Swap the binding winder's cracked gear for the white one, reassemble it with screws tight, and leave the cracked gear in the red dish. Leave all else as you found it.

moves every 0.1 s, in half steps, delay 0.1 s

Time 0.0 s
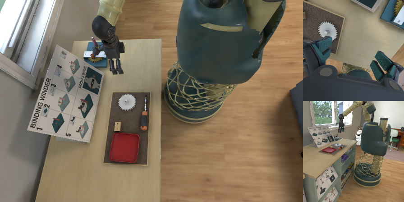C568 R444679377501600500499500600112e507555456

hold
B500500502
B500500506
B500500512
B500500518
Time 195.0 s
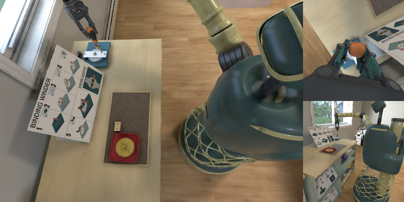C568 R405672421521595475427499432031e511610460

R506506497
R503508494
R503508497
R503508500
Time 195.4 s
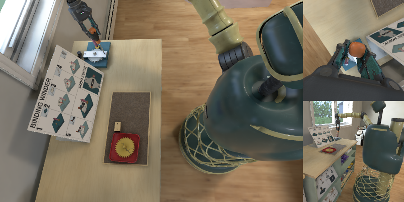C568 R407674421521595476427499432031e513610462

R501510499500504500500
R503510500501526499500
R506510503500552497500
R508510503499576499500
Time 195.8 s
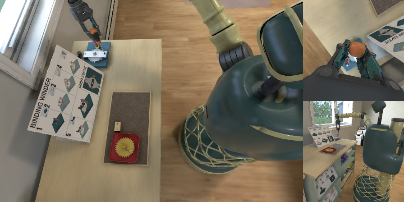C568 R407675422518595474421498438031e514610463

R511510503501596499500e563482529
R514510501501602499500e566472521
R513510499500602497500e562458505
R510510496499600496500
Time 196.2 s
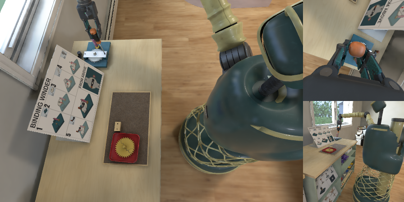C568 R410675422497595468400497500031e528605469

R512510495499600496500
R510510493499600496500
R509510492499598496500
R505510490499594496500
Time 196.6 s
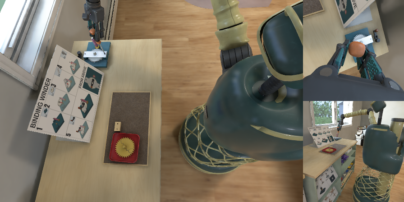C568 R411675421475594478428497569031e539590462

R503510492500590494500e494408375
R500510492500584494500e480418363
R500512492500582497500e472424349
R498512491500582497500e461436340
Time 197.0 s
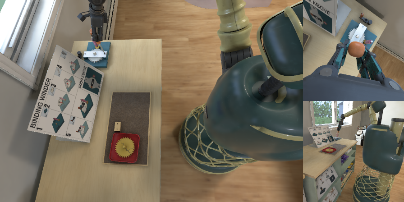C568 R412675419467594497487499599031e539570437

R496512490502584496500e453454334
R495512491502586496500
R495512494502588496500
R493512495502592496500
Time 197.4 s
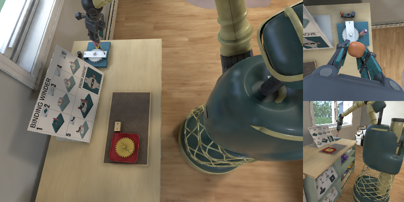C568 R411675417471594516548500588031e532559403

R490512495499600496500e424524350
R489512497500608497500e419540365
R489512500500612497500e415554385
R489512502500612497500e416562412
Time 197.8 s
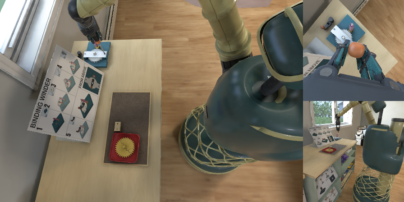C568 R409675416491595530595499531031e517563371

R490510504500610497500e417564440
R490510507500610500500e424562464
R493510510501610501500e431560485
R494502508501592501500
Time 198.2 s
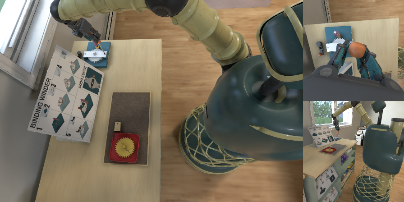C568 R407675417518595526586498450031e500576357

R497488506500550503500
R503476500500504503500
R506476495501466501500
R506488489503436500500
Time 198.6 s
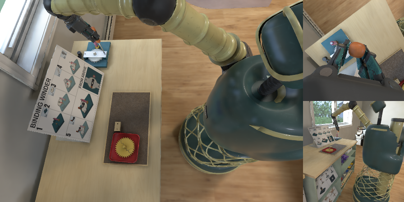C568 R406673418526595517560498420031e495581357

R507498493501410499500
R510498496500394500500
R510496496499390501500e579436550
R509498498500390500500e580438575
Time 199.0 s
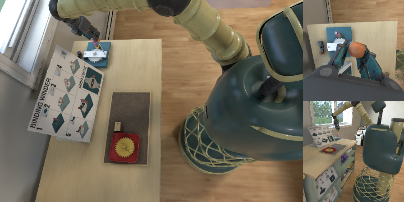C568 R408672417511595530596498472031e506572357

R507498499500390500500e578446599
R506498500500392500500
R506498503499398501500
R505500506497404500500
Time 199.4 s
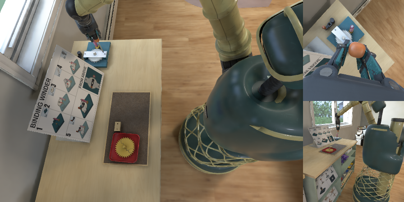C568 R409672417485595529585498553031e522560378

R504500507499410499500e553508663
R501500507500416500500e544524663
R501500507500418500500
R501500510500418500500
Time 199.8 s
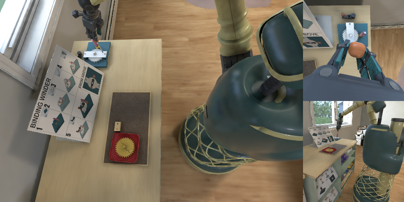C568 R410672418470595512530498595031e534561411

R498500510499418499500
R497500508499416499500
R495500507500414500500
R494500505500412500500e488598614
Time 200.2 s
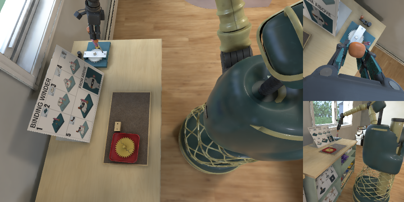C568 R410672420470595492468498595031e539575443

R491500505500406500500
R490502507499402499500
R489502502499400499500
R489500500500400500500
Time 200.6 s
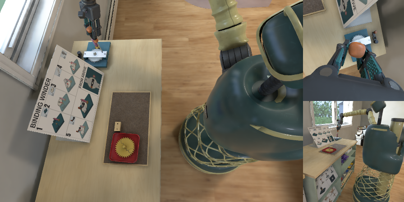C568 R408672421481595476419498558031e533595464

R487500498500398500500
R487500495500396500500
R489500494500404500500
R490500493500420500500e446524477
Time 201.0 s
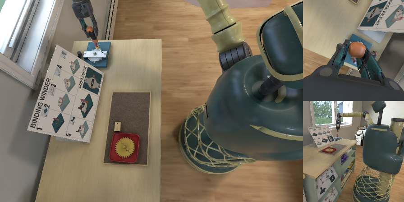C568 R406672422507595469403499474031e519606464

R493498493500442500500e458518481
R496500496500464500500
R499498499500482500500
R500498497
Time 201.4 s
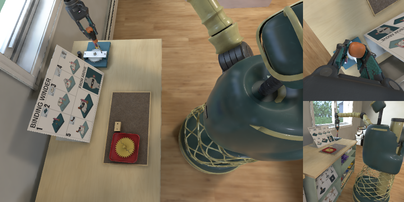C568 R404672421520595475425498434031e510610460

hold
hold
R501500499
R513502502501500501500
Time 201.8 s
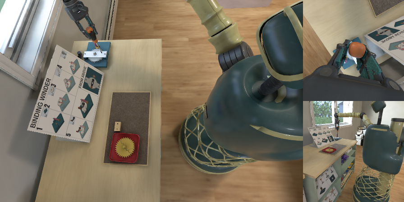C568 R404672421521595475427498432031e510610460

R522508507
R518508505
R508508500
R503508497
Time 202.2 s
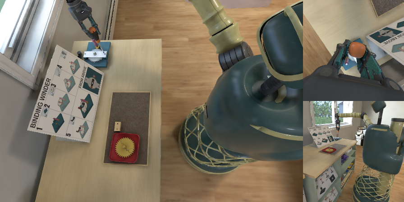C568 R407673422520595476427498432031e513610462

R503508497
R501508499
R501510499500504500500
R503510500501524499500
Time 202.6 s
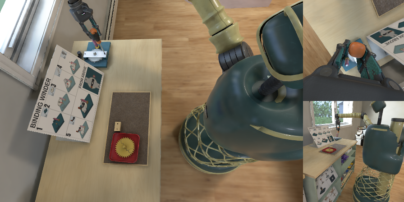C568 R407675422520595476427498432031e513611463

R506510503501550499500
R508510503500578500500
R510510502500596500500e561482528
R511510500500602497500e561474519
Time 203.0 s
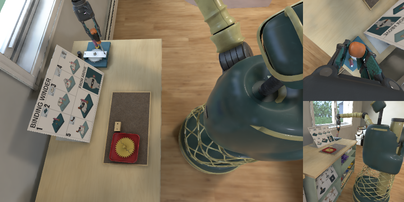C568 R408675422513595471411498454031e520609466

R511510498500602497500e559460505
R510510496500600497500e554448488
R510510496499600496500e544434468
R509510495499602496500e533418445
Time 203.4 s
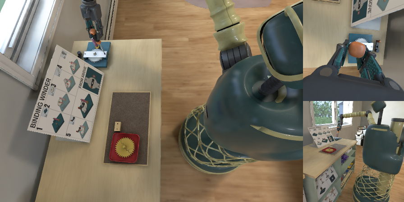C568 R410675421485595472407497537031e534600468

R506512492499602496500
R505512490499598496500
R503512492499590496500
R503512492499584496500
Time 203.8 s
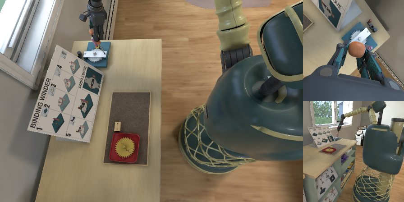C568 R412675420469594488458498591031e540580451

R500512492500582494500
R498512491500582494500e461442348
R496512493502584496500e455456345
R496512493500586497500e448470341
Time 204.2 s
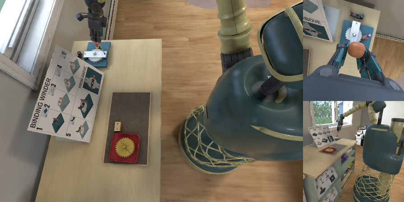C568 R412675418469595507520499598031e536564421

R493512493500588497500e441486342
R492512494502592496500
R490512495500602497500
R490512498500610497500
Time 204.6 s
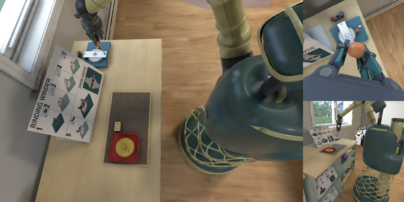C568 R410676417480595524576500565031e525560388

R489512500500610497500e417550386
R490512501500610497500e418558417
R491512505500610500500e422562442
R493510507500610500500e425562463
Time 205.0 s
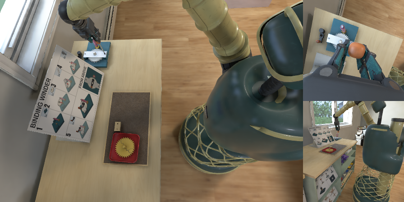C568 R408676417505595530599498488031e508569363

R493510507500612500500e431558482
R494502505501590501500
R498486504501544501500
R501476499501500501500
